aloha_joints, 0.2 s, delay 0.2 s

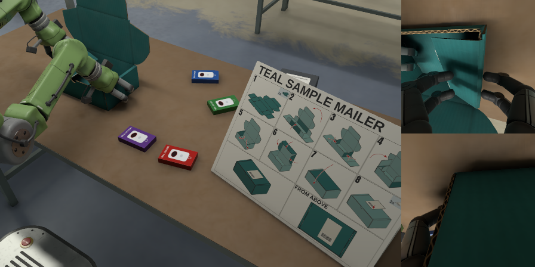R joints -19 -23 42 83 140 83 88, 533 -109 794, 57 -8 -82, 5 100 -6, 14, tips 19 -16 131, 18 13 127, -18 7 128, -18 -15 130. L joints -6 -22 62 69 46 -107 -50, 532 97 849, 32 -25 -92, 8 97 -23, 48, tips 18 32 131, 18 -32 131, -18 -32 131, -18 32 130. Torso joints 690. Base. Camera -156 -833 1494, 63 39 -67, 53 -85 0
[-0.106, -0.385, 1.089, 1.197, 0.809, -1.875, -0.871, 0.38, 0.018, 0.032, 0.131, 0.018, -0.032, 0.131, -0.018, -0.032, 0.131, -0.018, 0.032, 0.130, -0.333, -0.410, 0.737, 1.446, 2.445, 1.457, 1.537, 0.11, 0.019, -0.016, 0.131, 0.018, 0.013, 0.127, -0.018, 0.007, 0.128, -0.018, -0.015, 0.130, 0.690, 0.000, 0.000, 0.000]

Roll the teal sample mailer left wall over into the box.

[-0.121, -0.437, 1.012, 1.287, 0.697, -1.699, -0.964, 0.35, 0.018, 0.028, 0.131, 0.018, -0.032, 0.130, -0.018, -0.025, 0.131, -0.018, 0.028, 0.130, -0.330, -0.412, 0.732, 1.449, 2.456, 1.443, 1.544, 0.08, 0.018, -0.012, 0.129, 0.018, 0.014, 0.127, -0.018, 0.000, 0.123, -0.018, -0.010, 0.128, 0.690, 0.000, 0.000, 0.000]
